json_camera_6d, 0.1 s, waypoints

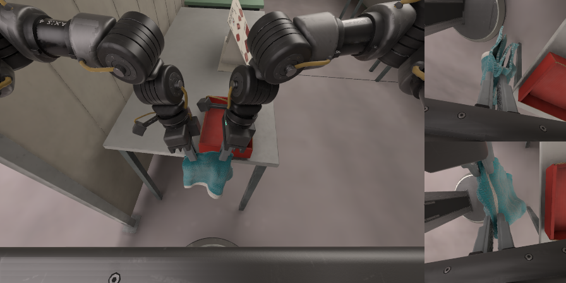R 31 34 496, -23 69 69, -1 -71 70, 8. L -53 35 495, 23 69 69, 0 -71 71, 8. Base. Head 0 55. Camera 1440, 0 -57 -82
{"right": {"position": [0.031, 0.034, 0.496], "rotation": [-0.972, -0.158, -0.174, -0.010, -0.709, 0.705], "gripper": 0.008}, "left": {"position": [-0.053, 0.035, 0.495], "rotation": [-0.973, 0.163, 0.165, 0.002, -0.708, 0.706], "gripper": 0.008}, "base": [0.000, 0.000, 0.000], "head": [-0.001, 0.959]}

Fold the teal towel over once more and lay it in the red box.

{"right": {"position": [0.033, 0.033, 0.496], "rotation": [-0.974, -0.153, -0.166, -0.007, -0.715, 0.699], "gripper": 0.006}, "left": {"position": [-0.053, 0.035, 0.496], "rotation": [-0.974, 0.158, 0.164, 0.004, -0.710, 0.705], "gripper": 0.004}, "base": [0.051, -0.003, -0.126], "head": [-0.008, 0.958]}
